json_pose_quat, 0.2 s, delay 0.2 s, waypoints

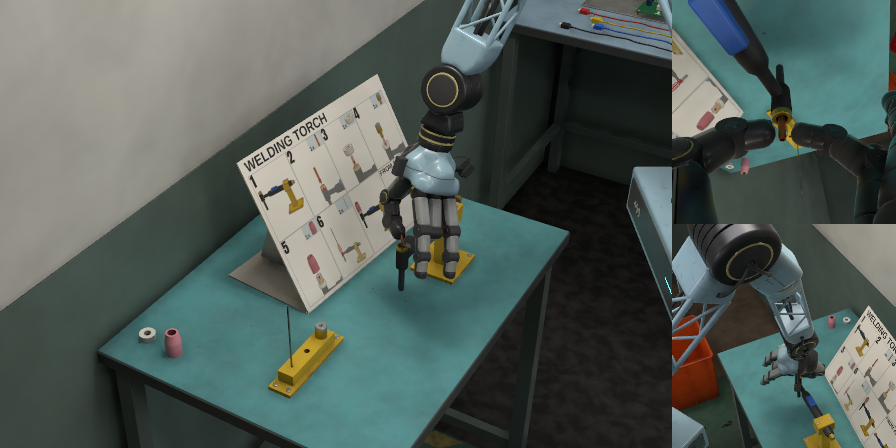R 537 -134 161, 27 23 -94, -50 86 6, 13, tips 0 -20 158, 30 100 174, 0 17 159, -30 100 174. Camera 631 1297 1196, 1 -82 -57, -100 -1 0
{"arm": {"position": [0.537, -0.134, 0.161], "rotation": [0.161, -0.252, 0.951, 0.076], "gripper": 0.013, "thumb": [0.000, -0.020, 0.158], "index": [0.030, 0.100, 0.174], "middle": [0.000, 0.017, 0.159], "ring": [-0.030, 0.100, 0.174]}}

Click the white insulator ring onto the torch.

{"arm": {"position": [0.537, -0.134, 0.165], "rotation": [0.159, -0.252, 0.952, 0.074], "gripper": 0.025, "thumb": [0.000, -0.026, 0.157], "index": [0.030, 0.124, 0.157], "middle": [0.000, 0.025, 0.159], "ring": [-0.030, 0.123, 0.158]}}
